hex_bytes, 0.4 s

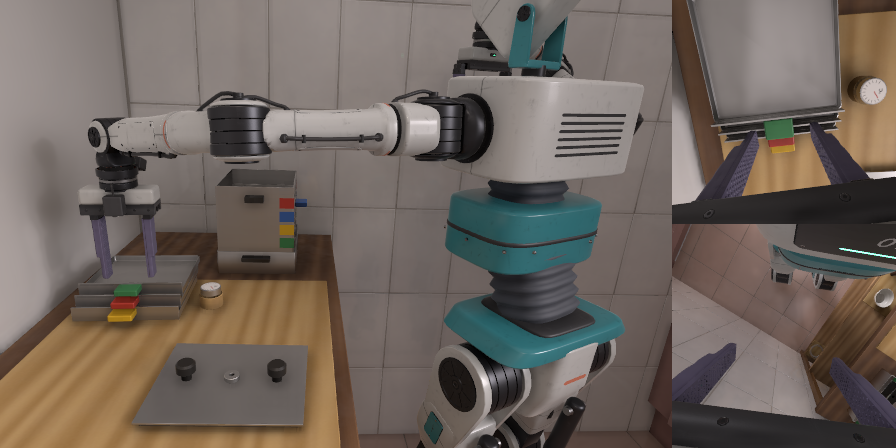R 348 68 1094, 0 100 0, -89 0 -46, 128. L -389 355 781, 1 100 0, 99 -1 13, 70. Base. Camera 460, 1 30 95, 100 -4 0

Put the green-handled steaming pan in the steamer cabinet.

8008008008008008000007E77C48127FA7FF82A733800800800
